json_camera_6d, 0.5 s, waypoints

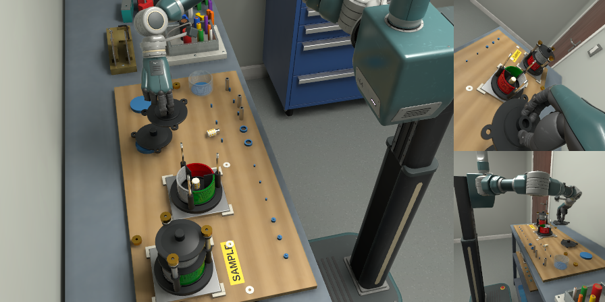R -163 -119 1327, -2 68 73, 16 72 -67, 20, tips 15 27 124, 25 62 126, 6 61 125, -10 42 56, -22 42 51. Base. Camera 1088, 0 -68 -73
{"arm": {"position": [-0.163, -0.119, 1.327], "rotation": [0.986, -0.109, 0.122, 0.163, 0.723, -0.671], "gripper": 0.020, "thumb": [0.015, 0.027, 0.124], "index": [0.025, 0.062, 0.126], "middle": [0.006, 0.061, 0.125], "ring": [-0.010, 0.042, 0.056], "little": [-0.022, 0.042, 0.051]}, "base": [0.000, 0.000, 0.000]}

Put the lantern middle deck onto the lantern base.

{"arm": {"position": [-0.130, -0.087, 1.267], "rotation": [0.730, -0.494, 0.472, 0.683, 0.536, -0.496], "gripper": 0.005, "thumb": [0.018, 0.048, 0.118], "index": [0.022, 0.050, 0.122], "middle": [0.006, 0.053, 0.122], "ring": [-0.011, 0.043, 0.056], "little": [-0.021, 0.041, 0.052]}, "base": [0.000, 0.000, 0.000]}
